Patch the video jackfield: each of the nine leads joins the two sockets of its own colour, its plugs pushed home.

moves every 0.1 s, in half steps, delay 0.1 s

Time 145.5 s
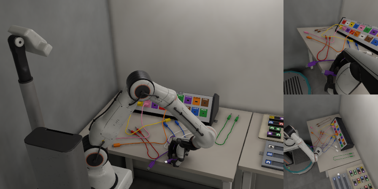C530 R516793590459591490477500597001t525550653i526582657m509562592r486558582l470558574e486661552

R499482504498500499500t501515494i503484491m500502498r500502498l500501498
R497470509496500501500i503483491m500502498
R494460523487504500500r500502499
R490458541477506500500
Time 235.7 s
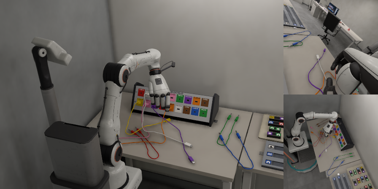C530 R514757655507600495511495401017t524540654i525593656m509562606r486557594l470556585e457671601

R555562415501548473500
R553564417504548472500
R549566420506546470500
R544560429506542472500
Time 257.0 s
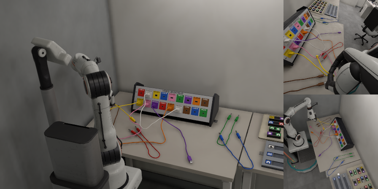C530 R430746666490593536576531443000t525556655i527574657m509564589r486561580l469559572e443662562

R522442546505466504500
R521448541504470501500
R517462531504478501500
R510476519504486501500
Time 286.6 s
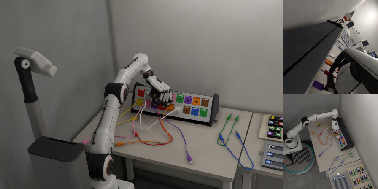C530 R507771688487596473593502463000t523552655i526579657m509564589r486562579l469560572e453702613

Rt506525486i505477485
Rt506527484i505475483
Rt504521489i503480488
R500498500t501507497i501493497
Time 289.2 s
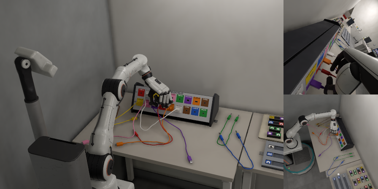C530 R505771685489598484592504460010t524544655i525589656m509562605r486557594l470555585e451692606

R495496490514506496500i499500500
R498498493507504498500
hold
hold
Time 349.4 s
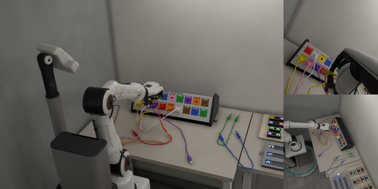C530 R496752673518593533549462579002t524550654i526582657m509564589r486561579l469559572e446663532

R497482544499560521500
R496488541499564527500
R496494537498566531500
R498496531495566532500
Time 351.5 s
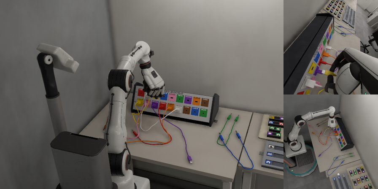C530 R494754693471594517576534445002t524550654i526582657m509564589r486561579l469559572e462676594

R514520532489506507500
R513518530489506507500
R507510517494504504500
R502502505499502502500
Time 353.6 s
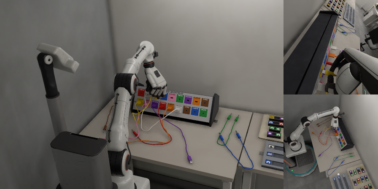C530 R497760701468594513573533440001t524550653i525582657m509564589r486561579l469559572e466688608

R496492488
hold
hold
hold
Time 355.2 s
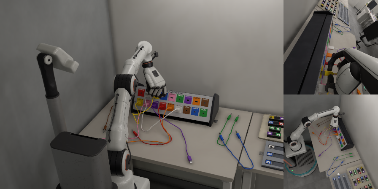C530 R497761701473595513568528432000t524551654i539579656m509564589r486561579l469559572e466691611

hold
Rt509517491
Ri500483489
hold
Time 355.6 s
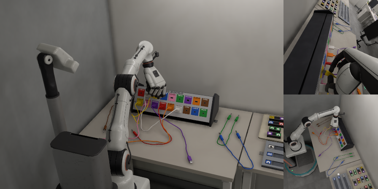C530 R497760702472595513568529433001t523550655i528581657m509564589r486561579l469559572e466691611

hold
hold
R503500499
R501498496
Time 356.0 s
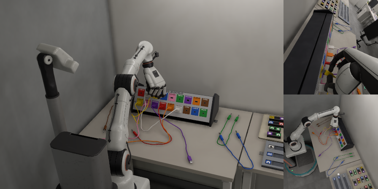C530 R497760701472595513568529432001t526550655i531580656m509564589r486561579l469559572e466690611

R498492489
R494486481
R490476475500498500500t505515493i497487493
R482474473501496496500t503510495i496491495m500501498r499501498l500501499
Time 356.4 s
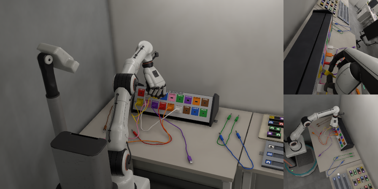C530 R496759699472595513568529433001t526550655i531580656m509564589r486561579l469559572e465687607

R471478473504488489500t502509496i497493497m500501499r499501499
R459486471509482482500t501510495
R449494471512474472500t501512494i502492496l501499501
R440502472516468465500t501514493i502490495m500499501
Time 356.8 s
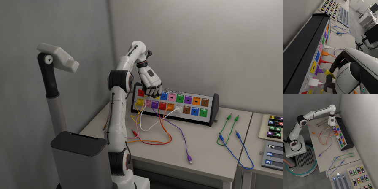C530 R490755694478597515575526440002t528549655i526580656m509565588r485561578l468560571e460678599

R435506475517466464500t501516492i502488494
R435508475517466464500t501517491i502486493
R437514480515468469500t502519490i503485492
R440520483512468479500
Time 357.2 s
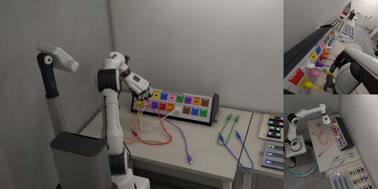C530 R478757689500597525593510464001t527550655i526581656m509564589r485561579l469560572e450668581

R444526491508470488500
R448530497506474494500
R449534499505474498500
R451534500504474501500
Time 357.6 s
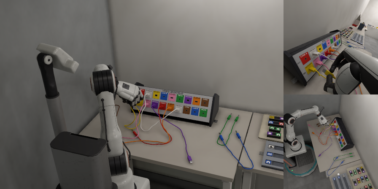C530 R465763688505594532599500486001t527550655i526581656m509564589r485561579l469560572e447666573

R456536499503476503500
R461538501504478501500
R468542499504484501500
R479542499501490503500
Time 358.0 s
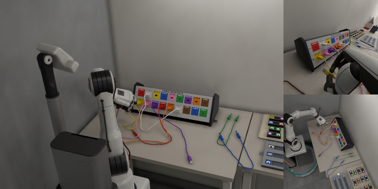C530 R455771689499594535600500504001t527550655i526581656m509564589r485561579l469560572e445665571

R487540500499492502500
R491536501
R496524501502498501500t501517491i503486493
R498514499502498501500t500513493i502491495m500501499l500500499
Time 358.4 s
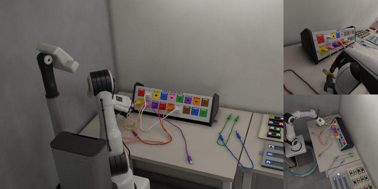C530 R451781689496593536599500510001t527550655i526581656m509564589r485561579l469560572e444667575

Rt500509495i501494497
Rt500509495
Rl501500500
Rm500499501l501500501
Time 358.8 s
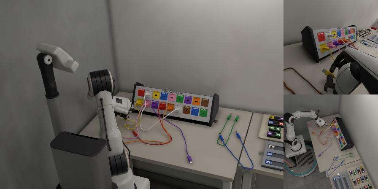C530 R450782689496593536599500511002t526550655i526581657m509565588r485561579l468560571e444667575

hold
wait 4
R501508498
R501518498
R501530498
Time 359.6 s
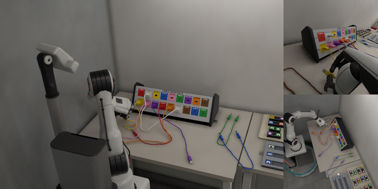C530 R450783689496593536599500511001t526550655i526581657m509564589r485562579l468560572e444667575

R503534497
R503532497
R501524498
R501518498t499509495
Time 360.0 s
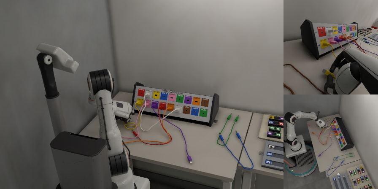C530 R451791689496593536599500511001t526550655i526581657m509564589r485562579l468560572e442669580

R501512498t499510495i501492497
Rt500511494i502489495
Rt500513495i503486493
Rt500514494i503484492
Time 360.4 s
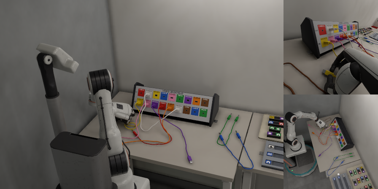C530 R450792689496593536599500511002t526550653i525583657m509564589r485562579l468560572e442669580

Rt500516494i503483491
Rt500517493i503482490r500500501
Rt500511495i502488493m500499504r500499502l501498503
Rt499501499i500500498m500499508r501497509l502496505
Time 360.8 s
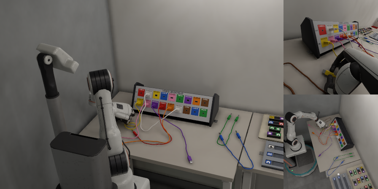C530 R450792689496593536599500511002t526550654i525583657m509564589r485561579l468560572e442669580

Rt499493501i499508500m500499515r500498509l501498507
Rt499492501i499509500r500499505l501499506
Rt498492502i499509501m500500507r500500503
Rt499497500i499503500m500500503r500500503l500500502
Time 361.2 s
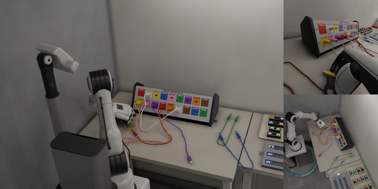C530 R450793689496593536599500511010t525544654i525590656m509562603r486559588l469556579e442669581

Ri500500501m500500501r500500503l500500502
Ri500499500r500500503l500500502
Rt500501500r500499502l501500502
Ri500499500l501500502
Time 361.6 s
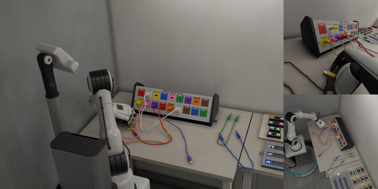C530 R450793689496593536599500511015t524541654i524592657m509562605r486559592l469556582e442669581

Ri500499500r500499501
Rr500499501l501499501
R503500497
R506500494
R510498491
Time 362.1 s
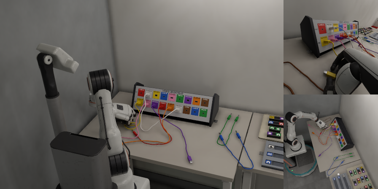C530 R451793689496593536599500511013t524542654i525591656m509562605r486557594l470555584e442669581

R513496494
R513492498
R515490501
R515492499
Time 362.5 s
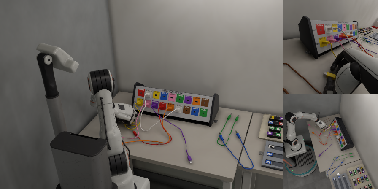C530 R453792688496593536599500511014t524542654i525591657m509562605r486557594l470555584e443668580

R511496498
R505500498
R499502497
R495504496
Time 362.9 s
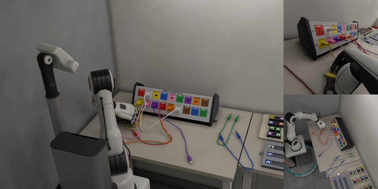C530 R455792688496593536599500511014t524542654i525591657m509562605r486557594l470555584e444668579

hold
R499500497
hold
hold
R501500492506496500500
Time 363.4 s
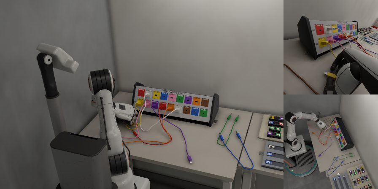C530 R454793688496593536599500511014t524542654i525591657m509562605r486557594l470555584e443668580

R499504485512494502500
R498506482514494503500
R497504484512494502500
R500504489508496501500
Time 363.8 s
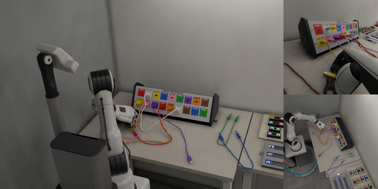C530 R453793686493590543599500515013t524542654i525591656m509562605r486557594l470555584e444667575

hold
R501504496
Rt500499501
hold
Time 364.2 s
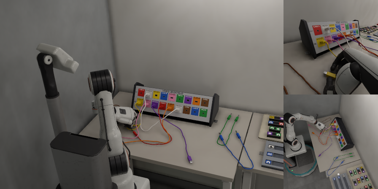C530 R453793685493589546599500516013t525542654i525591656m509562605r486557594l470555584e444666575

R501504492i499501501
R498506487
R497506484t499499501
R496508486
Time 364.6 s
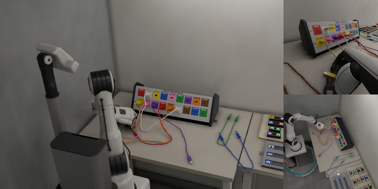C530 R453793684493589546599500516013t525542654i525591656m509562605r486557594l470555584e444666574

R499508491t498499501
R500508494
Rt498498501
hold
Rt497498501
R499508491
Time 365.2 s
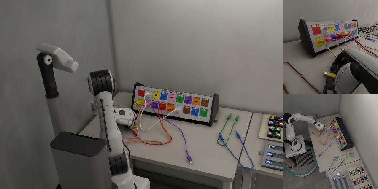C530 R452793683493589546599500516013t525543654i525591656m509562605r486557594l470555584e444666573

R496510486i499501502
R496510482498502499500t497497501
R497512484
R498512489
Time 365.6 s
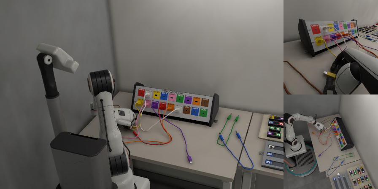C530 R452793681493589546599500516013t525543654i525591656m509562605r486557594l470555584e444666572

Ri499502502
hold
hold
R502504494t497497502
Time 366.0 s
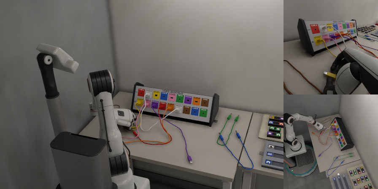C530 R451793680493589545599500516013t525542654i525591656m509562605r486557594l470555584e444666572

R502494494
R501478496
R503466499i500501500
R502464501t501501499i500499499
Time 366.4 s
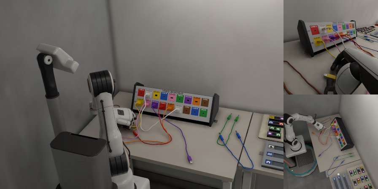C530 R451789680493589545599500516017t522539656i524593658m509562605r486557594l470555584e445665568

R502474501t502502498i500499498
R501486498i500499499
R501496498
Rt501501500
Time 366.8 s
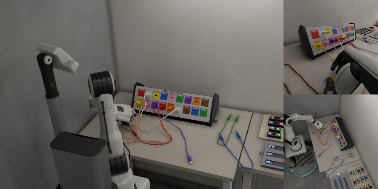C530 R451786680493589545599500515015t524541654i524592657m509562605r486557594l470555584e446664566

hold
hold
R503498491500494500500t500498500i500502499
R503500484499488502500i500502500
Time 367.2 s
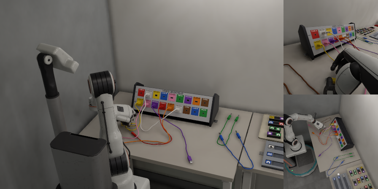C530 R451786680493589545599500516014t524542654i524592657m509562605r486557594l470555584e446664566

R502504482499486502500t500498500
R502514484498486499500
R502524488
R502528494500498500500
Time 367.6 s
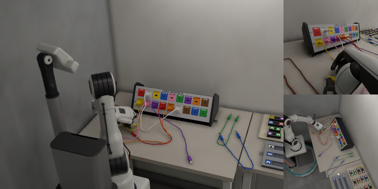C530 R451788676488590543597500526017t524540654i524594657m509562605r486557594l470555584e447663562

R501524498
R501516498
R501508498
hold
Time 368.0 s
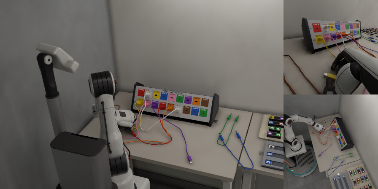C530 R451793676488590543597500526017t524540654i524594657m509562605r486557594l470555584e446664566

hold
Rt500506500i500495500
R496500499
R494500498i500495500
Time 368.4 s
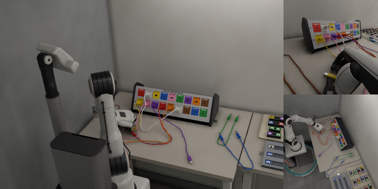C530 R451793676488590543597500526013t524543655i524591657m509562605r486557594l470555584e446664566

R494500498i501495500
R497500497i501495500
Rt500501500i501495500
Rt500502500i500495500
